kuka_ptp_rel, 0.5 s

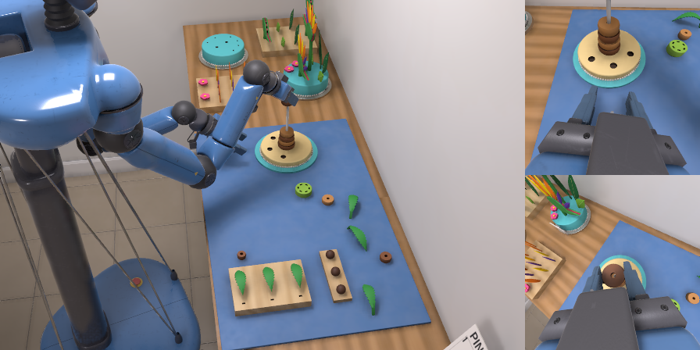R joints -22 32 107 3 -98 -2, 641 22 1049, 60 29 -74, 43 -90 0, 40. L joints -23 -10 127 -5 -65 -3, 495 55 889, 74 -24 -63, -39 -91 -12, 54. Torso joints 620. Base. Camera -83 -1389 2193, 30 67 -68, 91 -41 0

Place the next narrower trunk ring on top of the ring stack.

R: PTP_REL {A1 0.02, A2 -1.85, A3 -0.94, A4 0.00, A5 2.78, A6 -0.16}
R: GRIP(36.2)
